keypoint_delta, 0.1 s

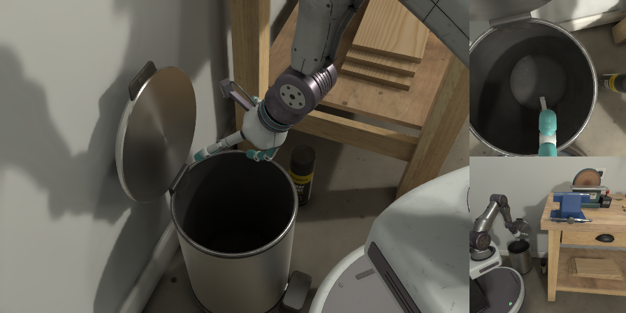R -5 618 520, -36 89 27, 87 22 44, 119, tips 0 -93 106, 80 46 108, -11 6 123. Camera 1086, -3 78 63, 100 4 0

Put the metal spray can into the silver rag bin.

R500522499496498499504500503t500499500i502501498m500500500
